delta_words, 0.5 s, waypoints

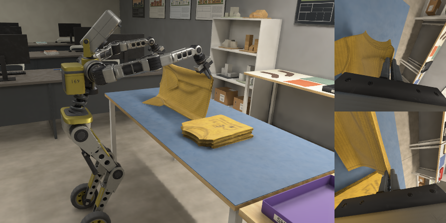R 280 355 1750, 52 81 28, 71 -59 38, 4. L -17 355 2306, 52 81 28, 71 -59 38, 5. Base. Camera 646, 1 32 95, 100 -3 0

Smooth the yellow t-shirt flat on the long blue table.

R left 7 down 8 near 4 tipaway 0 close 4 L left 12 down 8 near 6 tipaway 0 close 5 B500500500
